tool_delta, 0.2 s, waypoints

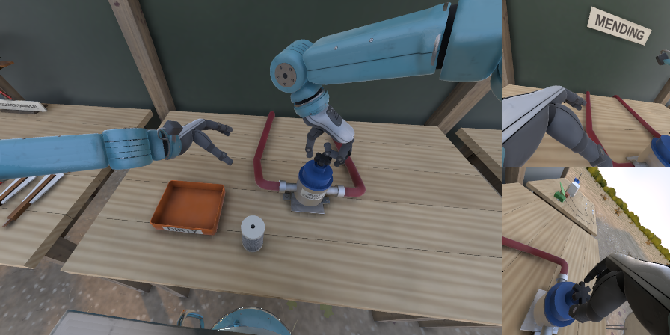R 176 328 315, 0 100 -1, 89 0 -45, 33, tips 16 14 124, 15 79 125, 7 44 74. L -61 331 365, 82 57 7, 9 0 -100, 96, tips 15 12 123, 21 -106 124, 4 -106 125. Base. Camera 523, 0 76 65, 100 0 0

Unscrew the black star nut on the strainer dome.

R500500500500500499498t500502500i500498500m500500500 L500500500 B500500500
